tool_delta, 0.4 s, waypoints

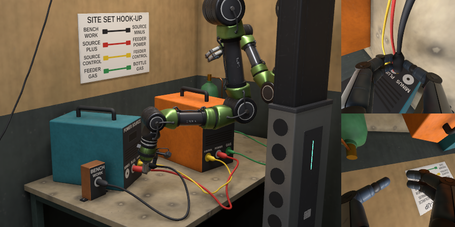R 187 277 2282, -80 59 12, -30 -22 -93, 31, tips 0 -24 129, 12 24 130, -12 24 130. L -78 604 1647, 2 73 69, -31 66 -69, 17, tips 0 17 144, 12 -17 146, -12 -16 146. Base. Camera 712, 0 24 97, 100 0 0

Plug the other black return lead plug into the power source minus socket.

R500500500500500500500t500500500i500500500m500500500 L499530520506488494485t500473486i500523489m500525488
